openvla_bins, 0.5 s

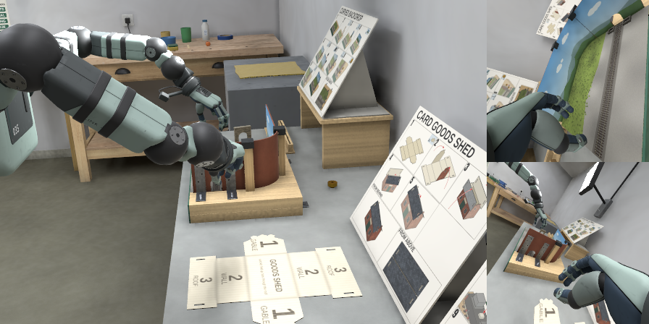R -42 28 1076, -5 69 72, 47 -62 63, 12, tips 13 27 104, 20 51 105, 5 52 105, -8 34 55. L -87 -107 1615, 18 87 47, -90 -5 43, 40, tips 12 -13 104, 20 -65 105, 5 -66 105, -8 -34 56. Base. Camera 590, -5 -94 -35

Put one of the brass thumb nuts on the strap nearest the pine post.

129 128 127 128 130 129 38 128 128 128 128 128 128 128 128 128 128 128 128 120 138 222 160 135 108 128 128 128 128 128 128 128 128 128 128 128 128 128 128 128 128
